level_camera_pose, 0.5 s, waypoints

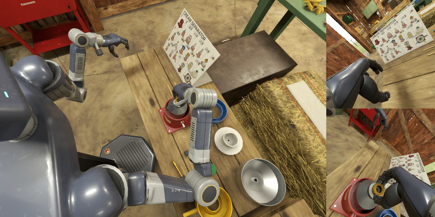R 69 631 316, 0 100 0, -38 0 93, 29, tips 15 23 124, 24 68 126, 6 67 125, -10 43 56, -22 41 51. L -246 646 643, 21 96 16, -77 26 -59, 60, tips 15 -9 124, 23 -84 126, 7 -84 125, -10 -40 66, -21 -39 59. Base. Camera 864, -1 92 40, 100 1 0
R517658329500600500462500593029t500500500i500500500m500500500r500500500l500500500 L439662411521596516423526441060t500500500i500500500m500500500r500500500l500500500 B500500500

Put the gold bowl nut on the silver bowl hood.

R518658329501600500538500593014t502515497i498492498m500494498r500499500 Ll500500499
